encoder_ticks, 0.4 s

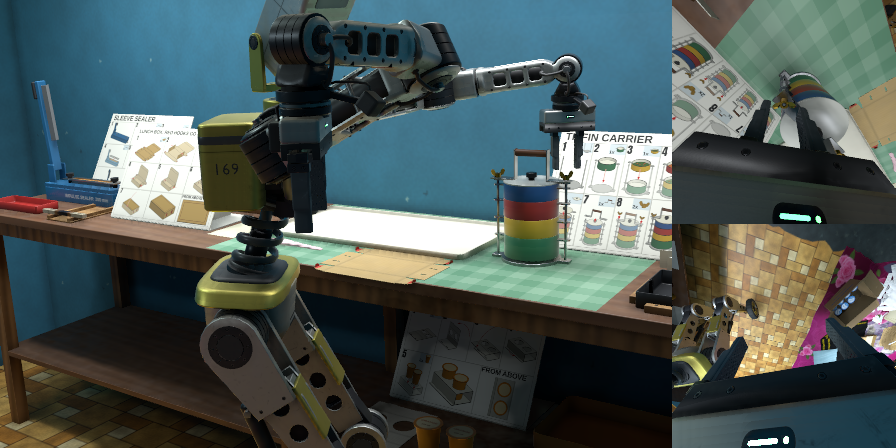R joints 118 12 69 104 60 96 57, 160 -554 1116, 0 0 -100, 0 -100 0, 110. L joints 98 35 -91 46 -88 97 -70, 587 342 1009, 0 0 -100, -99 -16 0, 37. Torso joints 391. Base. Camera 332 -1577 1349, -13 96 -23, 99 13 -5
3389,2189,2836,3229,2732,3140,2699,110,3163,2444,1016,2566,1047,3156,1249,37,391,0,0,2048

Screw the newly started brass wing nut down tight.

3389,2189,2836,3229,2732,3140,2699,110,3162,2444,1019,2565,1045,3158,1888,37,391,0,0,2048
